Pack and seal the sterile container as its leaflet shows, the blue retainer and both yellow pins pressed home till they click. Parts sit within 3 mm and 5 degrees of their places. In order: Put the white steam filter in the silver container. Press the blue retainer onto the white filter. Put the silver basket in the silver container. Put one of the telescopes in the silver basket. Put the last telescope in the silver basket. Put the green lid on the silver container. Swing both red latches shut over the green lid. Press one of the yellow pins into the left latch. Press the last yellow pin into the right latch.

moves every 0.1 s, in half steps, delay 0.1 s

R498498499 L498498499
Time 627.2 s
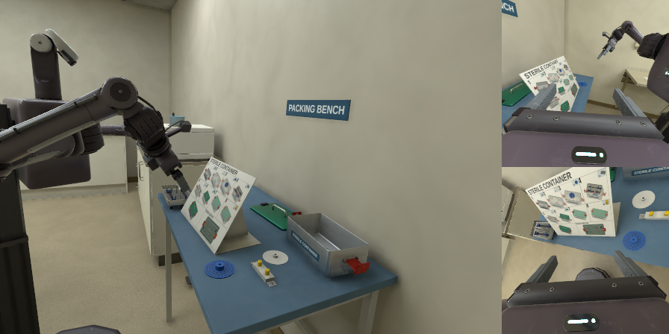C513 R450553445516573566565543437110e375532374 L396550565560507420420496440110e276541593

R498494499 L498496499
R498486499e502488501 L496486498e502488501
R496474498e500474500 L496472498e500474500
R496462498e500464500 L496462498e502464501
R496452498e504458500 L496454498e502460501
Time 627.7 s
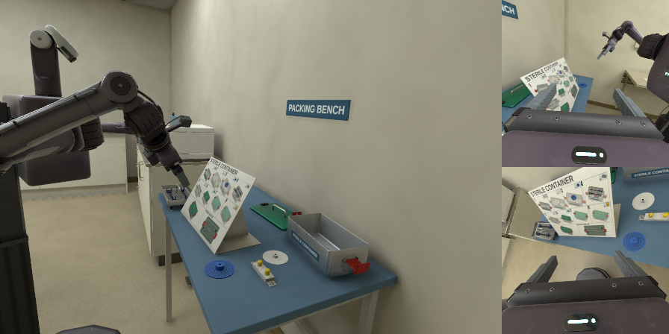C513 R450548445516573566565543437110e375527374 L396545565560507420420496440110e276536593

R498450499e504456500 L498450499e502456501
R498456499e504458500 L498454499e502460501
R498460499e503460499 L498458499e502462501
R498462499e502464501 L498464499e502464501
R496466498e502468501 L496468498e502466501
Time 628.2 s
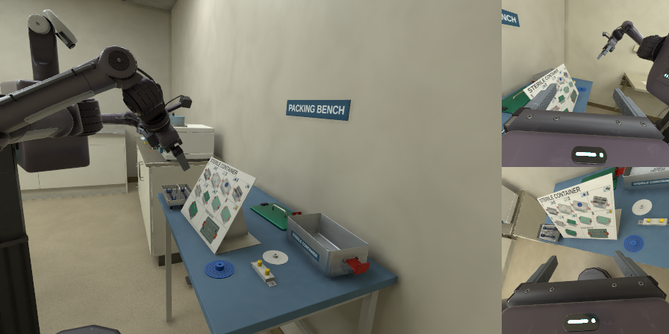C513 R450536445516573566565543437110e376516374 L396533565560507420420496440110e276525593

R496464500e502466501 L496464498e503464499
R496458500e502458501 L496456498e502458501
R498456499e500456500 L498456499e502456501
R498462499e500460500 L498462499e502462501
R498464499e502464501 L496464498e502466501
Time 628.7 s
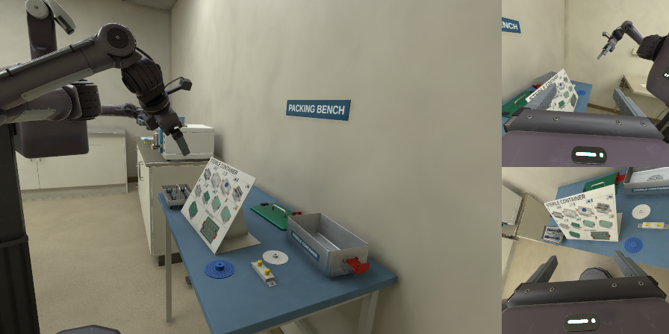C513 R450525445516573566565543437110e376505374 L396522565560507420420496440110e276514593

R496462498e503464499 L496462498e502464501
R496460498e503462499 L498460499e502462501
R496464498e502466501 L498466499e502466501
R498468499e502468501 L496468500e503468499
R498470499e500466500 L496470500e503464499
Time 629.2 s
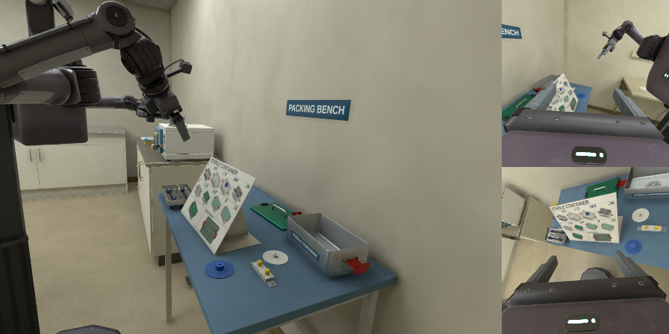C513 R450516445516573566565543437110e376497374 L396514565560507420420496440110e276506593

R498476499e497470501 L498476499e503468499
Le501484498
hold
hold
L496496498
hold
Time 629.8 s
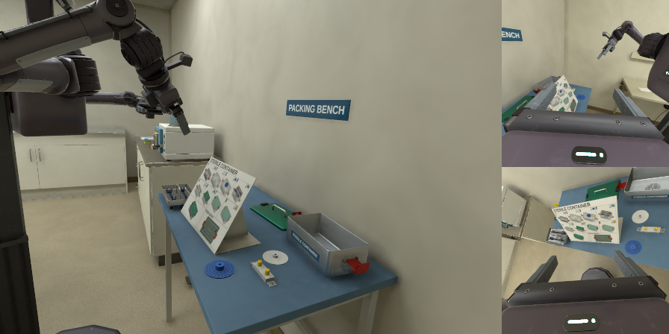C513 R450513445516573566565543437110e375492374 L396510565560507420420496440110e276501593

hold
B501496501
R496498498 B503489502
B506479504
B509471506
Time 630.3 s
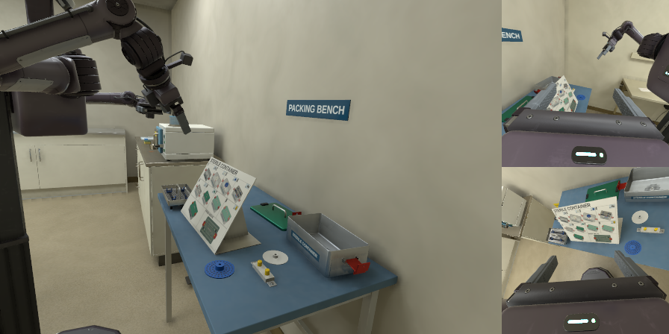C513 R451512445516573566565543437110e377492373 L396510564560507420420497440110e277500592

B511463507
B513456508
B515451510
B516448511
B517445511
